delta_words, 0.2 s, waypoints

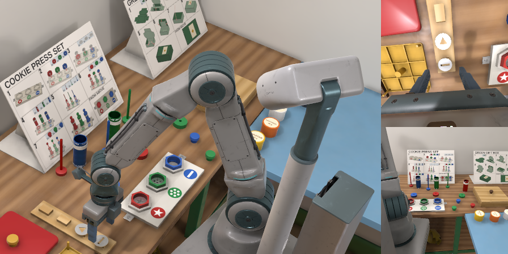R -58 1291 1056, -1 100 0, 52 0 85, 66. Base. Camera 1367, 9 65 75, 99 -13 0

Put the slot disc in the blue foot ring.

R down 8 away 1 B500500500
